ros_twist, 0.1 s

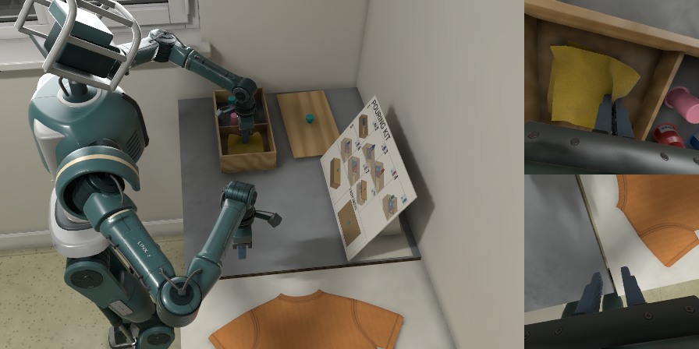R 362 -247 168, 0 1 -100, -13 -99 -1, 30. L 474 302 35, -1 1 -100, 9 100 1, 4. Base. Camera 206 -1177 1421, 15 68 -72, 98 -20 1

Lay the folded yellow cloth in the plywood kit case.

right_twist: {linear: {x: 0.000, y: 0.000, z: 0.000}, angular: {x: 0.00, y: 0.00, z: 0.00}}
right_gripper: {position: 0.030}
left_twist: {linear: {x: 0.007, y: 0.020, z: -0.021}, angular: {x: 0.00, y: 0.00, z: 0.00}}
left_gripper: {position: 0.000}
cmd_vel: {linear: {x: 0.000, y: 0.000}, angular: {z: 0.00}}
